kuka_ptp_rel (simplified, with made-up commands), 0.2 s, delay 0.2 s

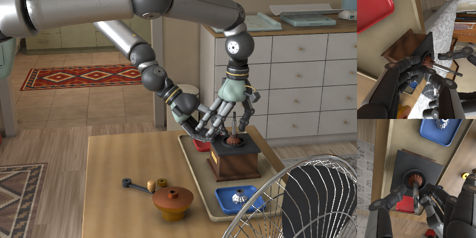R joints 100 28 -124 57 -72 24 -66, 659 -333 135, -4 0 -100, -99 -11 4, 40, tips 0 -30 145, 23 101 130, 0 28 146, -23 102 129. L joints 82 -7 -114 70 -17 -23 -72, 625 -281 104, 51 -60 -62, 39 -48 79, 0, tips 0 16 144, 23 -1 145, 0 2 140, -23 -2 145. Torso joints 827. Base. Camera -12 -1372 663, 40 83 -38, 90 -44 -1

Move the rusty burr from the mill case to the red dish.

R: PTP_REL {A1 -0.06, A2 -0.03, A3 -0.03, A4 -0.12, A5 0.05, A6 0.03, A7 -0.06}
R: GRIP(33.7)
R: SET_thumb({thumb_x 0.0, thumb_y 1.5, thumb_z 0.7})
R: SET_middle({middle_x 0.0, middle_y -0.5, middle_z 0.1})
R: SET_ring({ring_x 0.0, ring_y 0.7, ring_z 0.3})
L: GRIP(7.1)
